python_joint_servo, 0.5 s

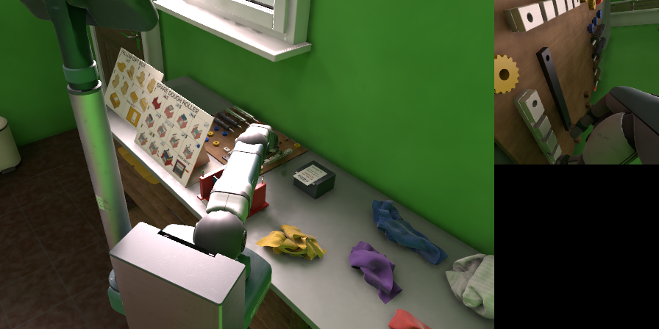R joints -15 82 43 1 -58, 867 189 914, 58 -37 -72, 54 84 0, 15, tips 15 26 124, 15 68 126, 7 43 74. Torso joints 747. Base. Camera -478 -322 1890, 72 35 -59, 45 -89 2
arm.servo_j([-0.255, 1.424, 0.747, 0.009, -1.010])
arm.gripper.move(0.015)
arm.move_thumb(0.015, 0.026, 0.124)
arm.move_index(0.015, 0.068, 0.126)
arm.move_middle(0.007, 0.043, 0.074)
torso.move(0.747)
base.move(0.000, 0.000, 0.000)

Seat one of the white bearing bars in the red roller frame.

arm.servo_j([-0.254, 1.511, 0.657, 0.018, -1.014])
arm.move_middle(0.006, 0.043, 0.073)
